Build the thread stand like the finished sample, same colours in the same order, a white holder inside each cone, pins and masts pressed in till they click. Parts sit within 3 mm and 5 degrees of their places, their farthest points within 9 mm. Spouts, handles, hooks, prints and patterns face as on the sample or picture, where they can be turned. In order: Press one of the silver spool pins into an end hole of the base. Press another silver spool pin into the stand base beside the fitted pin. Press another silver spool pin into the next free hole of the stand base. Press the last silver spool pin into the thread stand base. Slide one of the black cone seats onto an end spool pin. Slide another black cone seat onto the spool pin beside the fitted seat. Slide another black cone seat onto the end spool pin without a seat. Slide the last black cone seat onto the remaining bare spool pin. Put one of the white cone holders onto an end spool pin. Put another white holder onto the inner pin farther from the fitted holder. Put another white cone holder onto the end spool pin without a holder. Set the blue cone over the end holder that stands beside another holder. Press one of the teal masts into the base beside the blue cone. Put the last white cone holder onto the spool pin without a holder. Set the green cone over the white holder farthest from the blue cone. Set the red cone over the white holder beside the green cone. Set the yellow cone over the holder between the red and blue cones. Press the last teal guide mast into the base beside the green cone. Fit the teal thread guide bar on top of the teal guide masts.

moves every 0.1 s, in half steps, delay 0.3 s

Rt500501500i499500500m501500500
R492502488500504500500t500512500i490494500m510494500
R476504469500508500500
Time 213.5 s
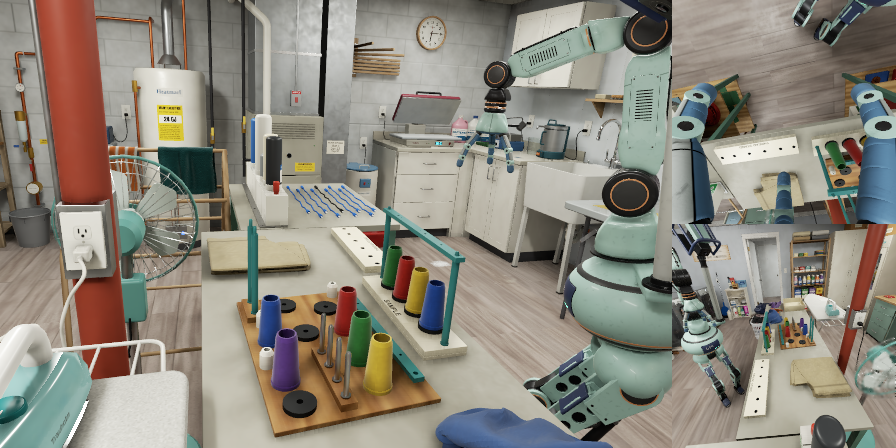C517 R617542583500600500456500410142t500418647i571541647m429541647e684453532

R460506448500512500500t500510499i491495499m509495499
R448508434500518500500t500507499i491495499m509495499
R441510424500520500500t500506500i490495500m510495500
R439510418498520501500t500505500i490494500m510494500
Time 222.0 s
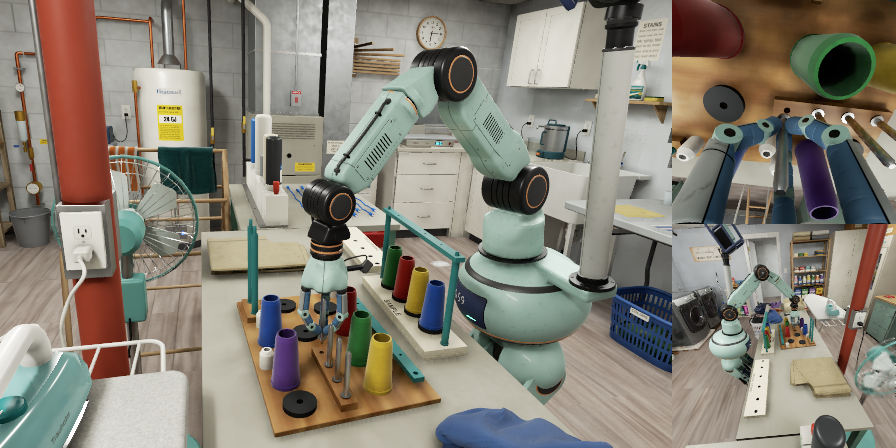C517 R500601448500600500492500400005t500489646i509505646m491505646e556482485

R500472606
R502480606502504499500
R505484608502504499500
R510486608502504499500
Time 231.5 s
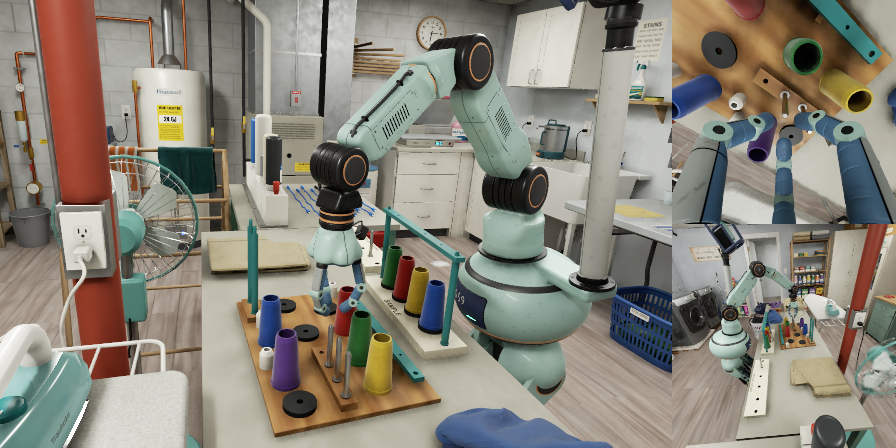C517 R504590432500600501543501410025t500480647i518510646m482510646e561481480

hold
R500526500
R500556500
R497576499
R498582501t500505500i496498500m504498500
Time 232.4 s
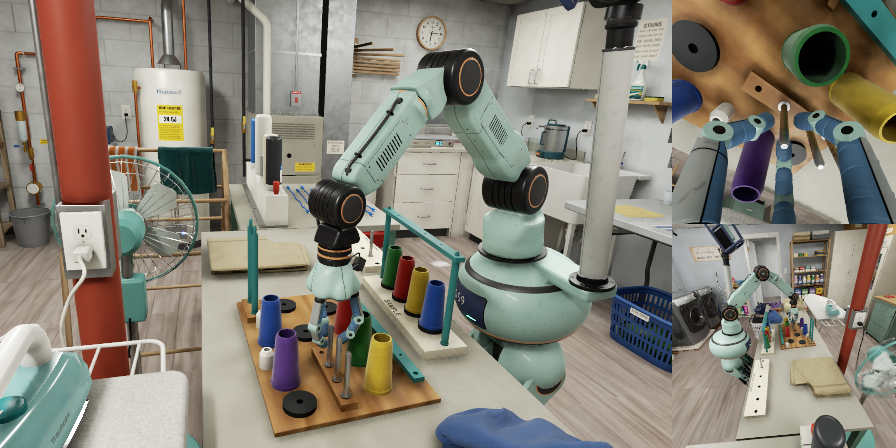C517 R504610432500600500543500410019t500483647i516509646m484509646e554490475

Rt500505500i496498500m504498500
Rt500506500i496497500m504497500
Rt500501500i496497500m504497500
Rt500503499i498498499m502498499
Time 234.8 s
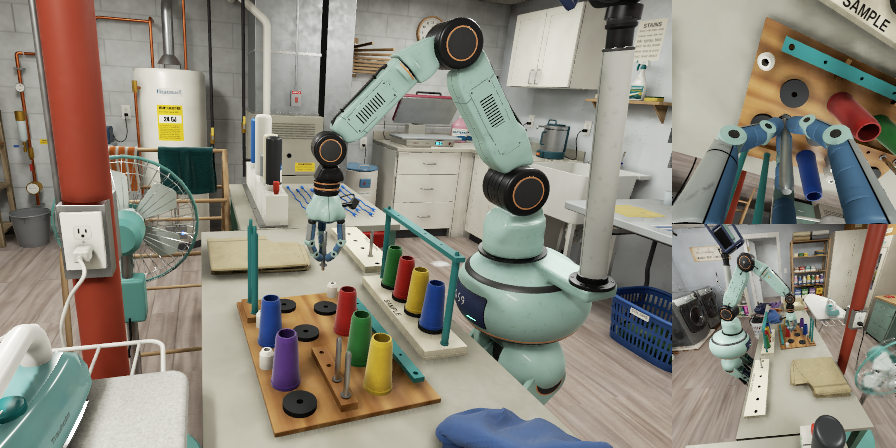C517 R499589504500600499515499401005t500491647i510506646m491506646e564468512

R522500607501512502500
R526500605503512501500
R530500605502514499500
R533502606502514499500
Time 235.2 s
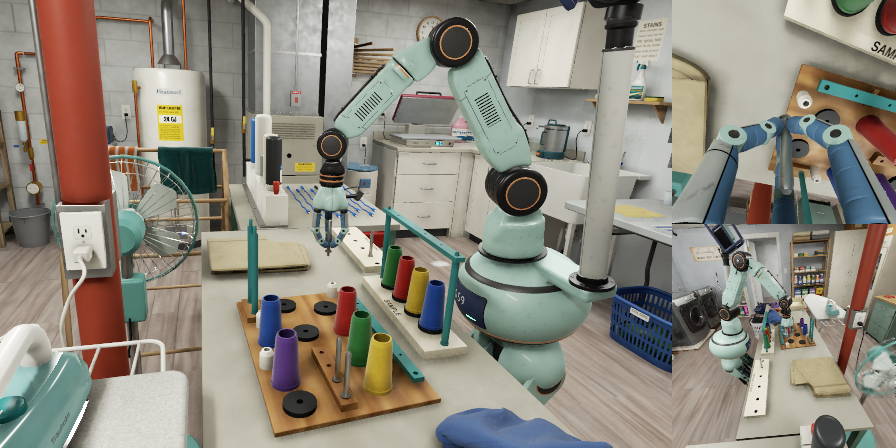C517 R503590529500600499505499400005t500491647i510506646m491506646e566467520

R535504605502512499500
R538506602502512499500
R540506603502512499500
R544510601502514499500
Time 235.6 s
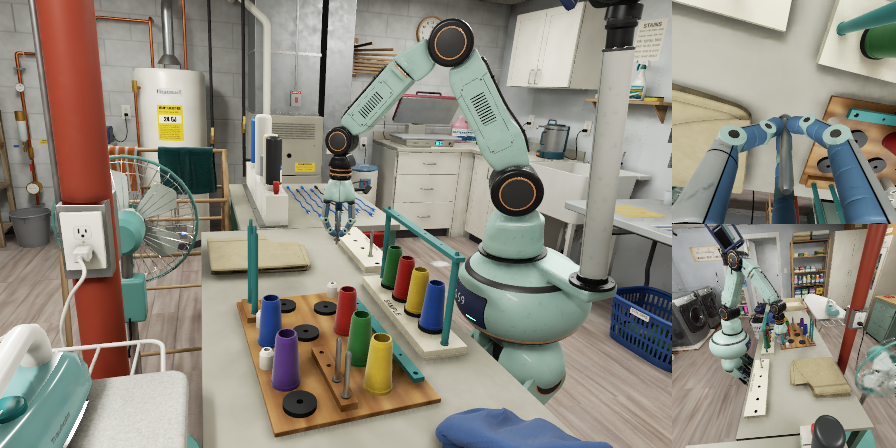C517 R510590555500600499495499400005t500491647i510506646m491506646e567466529

R546514600500514500500
R546520596500512500500
R548528592502512499500
R546538582502512499500
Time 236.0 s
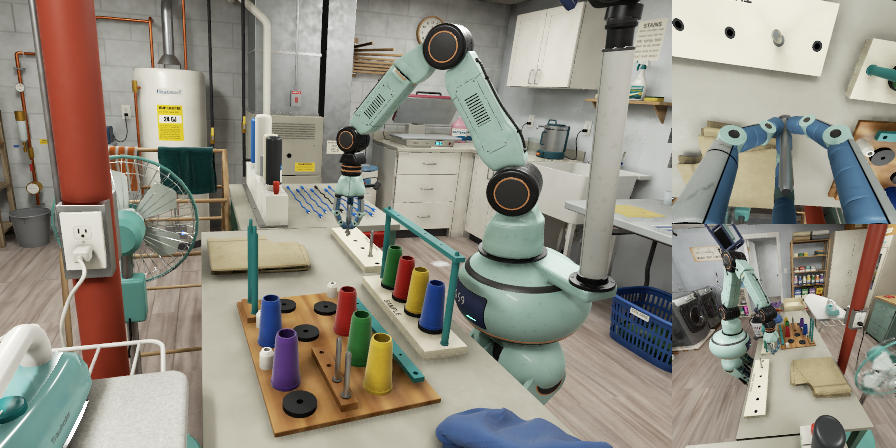C517 R520592578500600499484499401005t500491647i510506646m491506646e568468539

R537546564502508499500
R522550541502504499500
R509546518503502501500
R502526504
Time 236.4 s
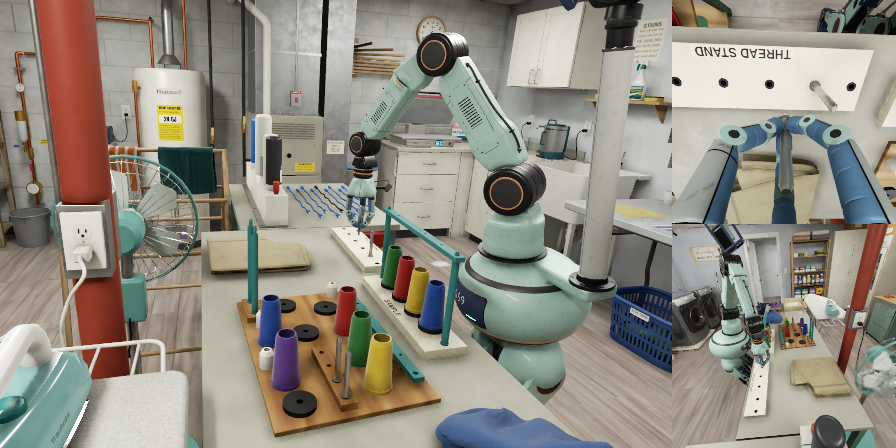C517 R529600596500600499477499403005t500491647i510506646m491506646e566473551

R502506499
hold
R500500500
hold
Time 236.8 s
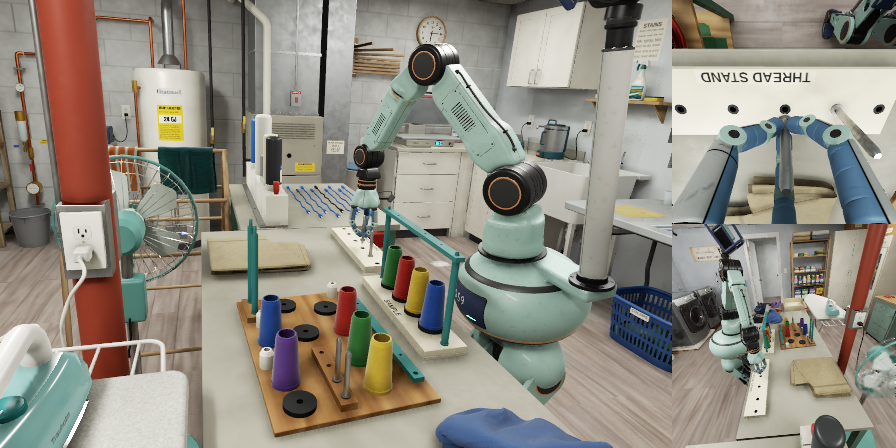C517 R531607599500600500476500403005t500491647i510506646m491506646e564476555

R500508500
R503514501
R503516501
R500514500
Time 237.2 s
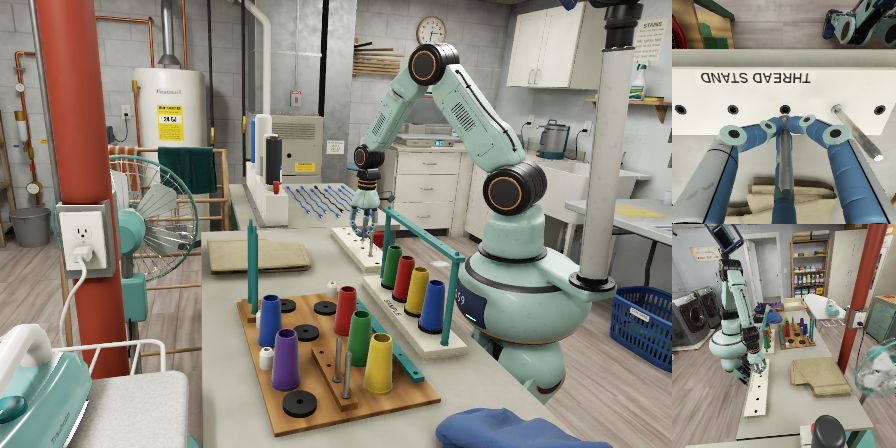C517 R531608599500600500476500403005t500491647i510506646m491506646e564477555

R500512500
R500510500
R500506500
hold
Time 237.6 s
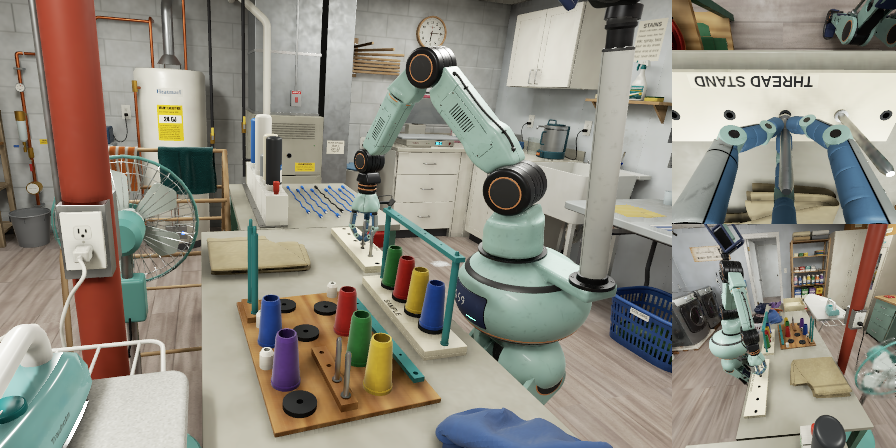C517 R531611599500600500476500403005t500491647i510506646m491506646e563478556

hold
R500508500
R499514498
R497516499
R500516500
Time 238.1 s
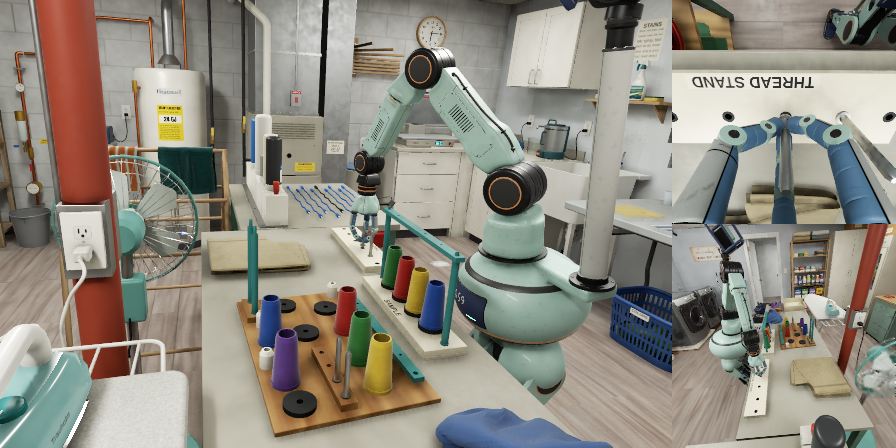C517 R531612599500600500476500403004t500491646i510506646m491506646e562479557

R500518500
R500520500
R500520500
R500524500
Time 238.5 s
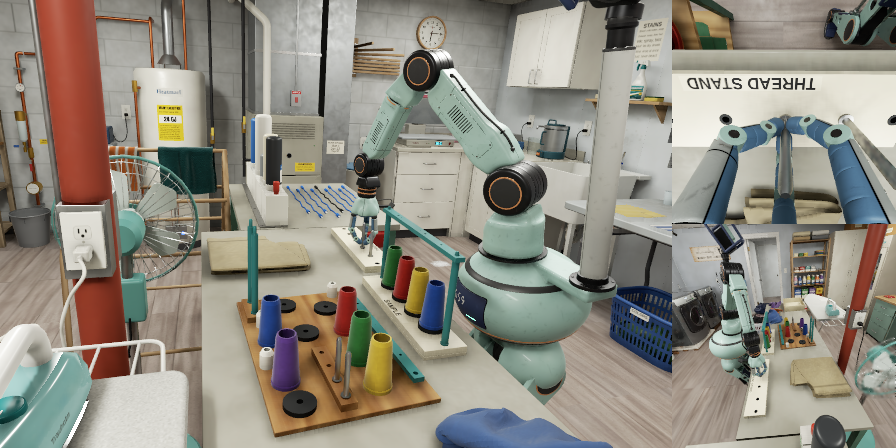C517 R531614599500600500476500403004t500492646i510506646m491506645e561480558

R500526500t500508496i487495494m511495495
R499522498
R499520498t500508496i488495494m511494494
hold
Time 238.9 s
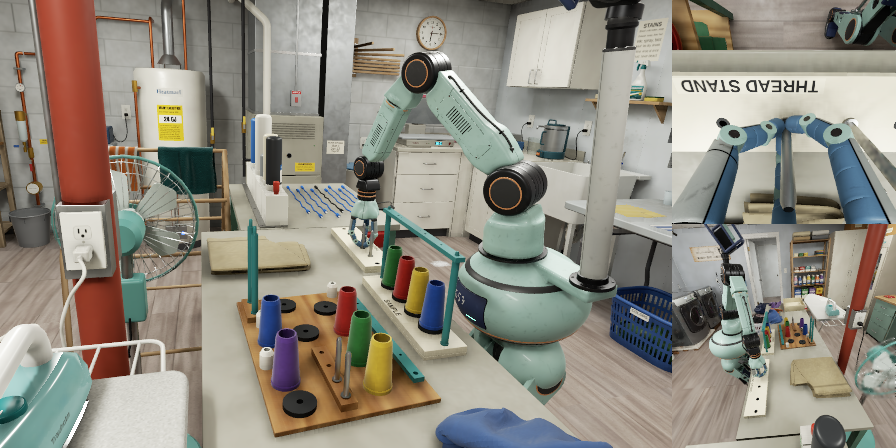C517 R531616599499600500476500403004t500493646i511504645m490505645e560482558

hold
R500506500
R500496500t500506497i491496496m508496496
R500496500499504498500t500502499i497499499m503499499
R500498500500506500500t500499500i500500499m499500500
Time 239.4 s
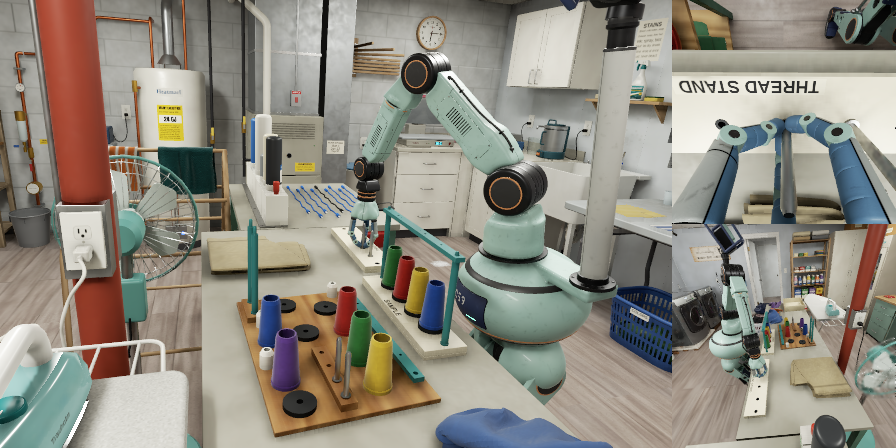C517 R531616599499600500476500403004t500493646i511504645m490504645e560482558

Rt500497500i502501500m498501500
hold
Ri501501499m499501499
hold
